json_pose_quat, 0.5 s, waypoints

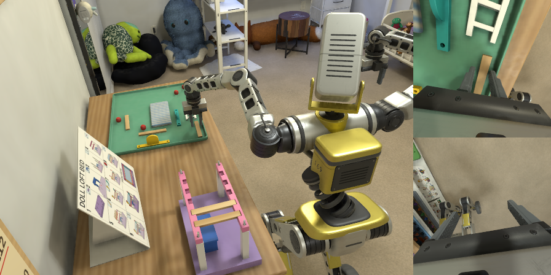R 320 -338 220, 0 0 -100, 0 -100 0, 110. L 554 373 27, 1 0 -100, -4 -100 0, 32. Base. Camera -750 552 913, 79 -13 -60, -22 -97 -8
{"right": {"position": [0.320, -0.338, 0.220], "rotation": [0.000, 1.000, -0.001, 0.000], "gripper": 0.110}, "left": {"position": [0.554, 0.373, 0.027], "rotation": [0.001, 1.000, -0.022, 0.003], "gripper": 0.032}, "base": [0.000, 0.000, 0.000]}

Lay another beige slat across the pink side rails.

{"left": {"position": [0.554, 0.373, 0.020]}}
